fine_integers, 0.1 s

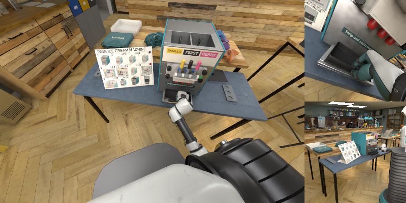R 442 -374 766, 26 -14 -96, 78 -55 29, 0, tips 14 39 124, 24 50 125, 5 52 125, -10 43 56, -22 42 51. Base. Head -20 52. Camera 94 -28 1387, 53 -21 -82, -34 -94 2
44219,-37423,76598,25621,13304,2410,0,1435,3871,12376,2360,4957,12546,543,5209,12470,-1024,4307,5598,-2195,4189,5072,0,0,0,-3493,9021

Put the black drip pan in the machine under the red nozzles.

44175,-37573,76291,25626,13297,2345,0,2096,6694,11062,1904,3275,11751,498,3901,11673,-1059,4257,5562,-2142,4145,5154,-5,-16,-1,-3499,9020
